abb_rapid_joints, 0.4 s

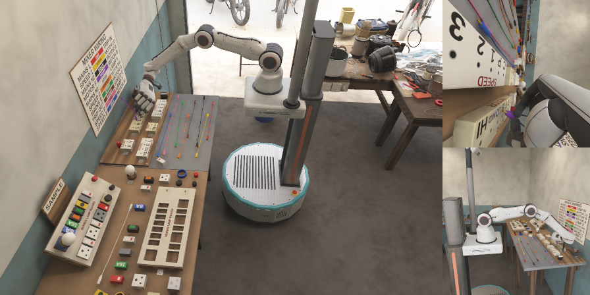R joints 9 71 58 -81 -94 18, 798 142 69, 59 59 -55, -64 76 12, 0, tips 25 53 155, 26 77 157, 9 63 89, -14 61 80, -31 59 73. Torso joints 584. Base. Camera 201 1439 1132, 6 -70 -71, -100 -8 0
MoveAbsJ [8.7,71.5,58.1,-80.6,-94.4,17.6], vmax, fine, tool0;
g_MoveTo 0.0;
Set_thumb [25.0,52.6,154.8];
Set_index [26.4,76.5,156.7];
Set_middle [8.9,63.5,89.3];
Set_ring [-14.1,60.9,79.8];
Set_little [-31.4,59.0,72.5];
Set_torso [583.7];
Set_base [0.0,0.0,0.0];

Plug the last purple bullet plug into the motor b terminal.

MoveAbsJ [7.9,69.5,58.8,-83.9,-91.2,16.8], vmax, fine, tool0;
Set_thumb [28.7,69.3,146.7];
Set_index [29.0,62.7,148.4];
Set_middle [8.9,63.6,89.2];
Set_ring [-14.2,61.1,79.3];
Set_little [-30.7,58.8,73.4];
Set_base [-0.1,0.0,0.0];
